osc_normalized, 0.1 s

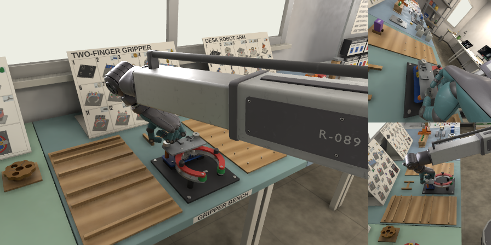R 687 94 68, 0 -1 -100, -51 -86 0, 7, tips 18 27 104, 18 68 105, 7 32 71, -8 29 66, -17 31 58. Base. Camera 83 401 510, 75 -45 -48, -49 -87 5

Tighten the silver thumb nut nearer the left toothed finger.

[0.000, 0.000, 0.000, 0.000, 0.000, 0.000, 0.77, 0.000, 0.000, 0.000, 0.000, 0.000, 0.000, 0.000, 0.001, 0.011, 0.000, 0.000, 0.000, -0.001, 0.000, -0.016, 0.000, 0.000, 0.000]
